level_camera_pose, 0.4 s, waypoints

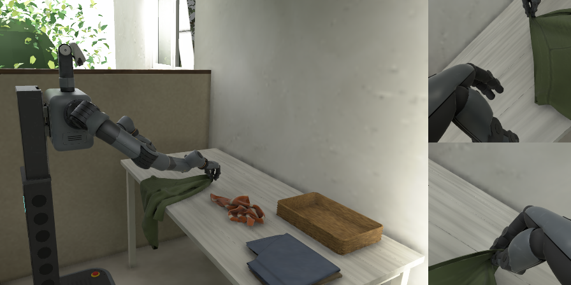R 19 698 1818, 13 93 34, 77 -31 55, 0, tips 15 38 124, 24 51 125, 6 53 125, -13 47 121. L -375 625 1912, 0 100 0, -93 0 -37, 68, tips 17 -4 124, 27 -89 125, 6 -89 125, -16 -90 121. Base. Camera 1548, 1 27 96, 100 -4 0
R505674705513593534577469555000t500500500i500500500m500500500r500500500 L406656728500600500407500463068t500500500i500500500m500500500r500500500 B500500500

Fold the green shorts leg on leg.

Rt508539479i498475487m500487493 L411657725500600500415500447057t501496500i500505500m500504500r500504500
